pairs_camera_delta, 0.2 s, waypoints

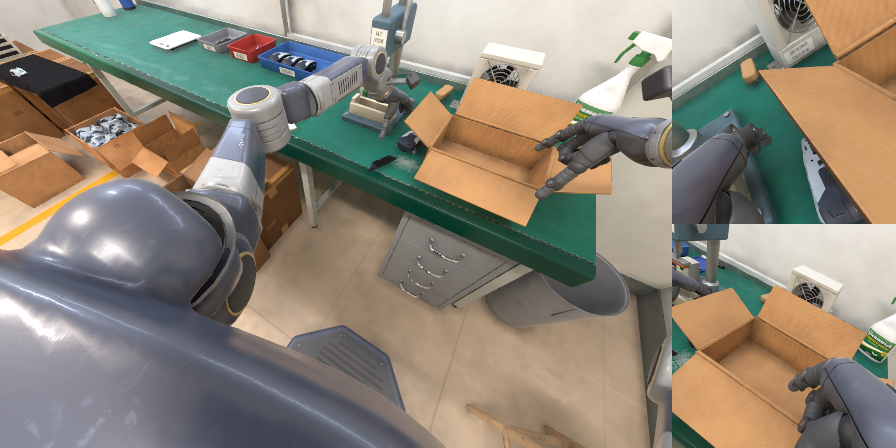R 367 -100 398, -26 36 90, 38 -81 44, 72, tips 15 -12 123, 15 105 124, 7 43 75, -10 40 66, -22 39 60. L 191 -308 715, 16 64 75, -64 65 -42, 96, tips 15 34 108, 21 -128 109, 4 -128 110, -13 -129 106, -30 -123 85. Camera 479, 0 -55 -83

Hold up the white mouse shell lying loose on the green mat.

R: position x=+0 y=+0 z=+0 rotation rx=+0.1 ry=+0.0 rz=+0.0 grip=+1 thumb thumb_x=+0 thumb_y=+0 thumb_z=+0 index index_x=+1 index_y=+0 index_z=+1 middle middle_x=+0 middle_y=+0 middle_z=+0 ring ring_x=+0 ring_y=+0 ring_z=+0 little little_x=+0 little_y=+0 little_z=+0 | L: position x=+0 y=+0 z=+0 thumb thumb_x=+0 thumb_y=+0 thumb_z=+1 index index_x=+0 index_y=-1 index_z=+0 middle middle_x=+0 middle_y=+0 middle_z=+0 ring ring_x=+0 ring_y=+0 ring_z=+0 little little_x=+0 little_y=+0 little_z=+0
